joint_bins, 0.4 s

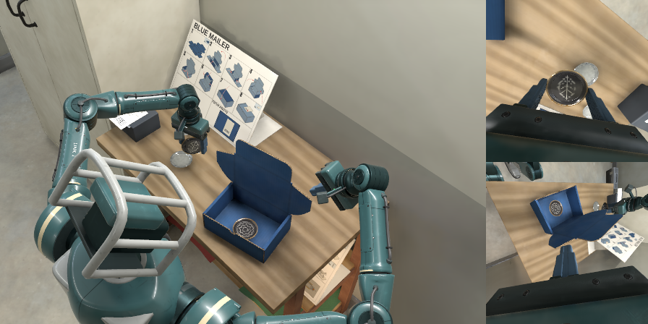R joints 100 53 -76 87 123 -85 47, 498 -187 294, 7 62 -78, 8 78 63, 0. L joints 110 42 -118 80 106 -78 40, 543 284 109, 2 1 -100, -13 99 0, 74. Torso joints 302. Base. Camera -239 -522 1340, 51 39 -76, 61 -79 0

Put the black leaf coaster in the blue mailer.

128 128 128 128 128 128 128 1 145 148 128 209 116 132 182 138 128 128 128 128
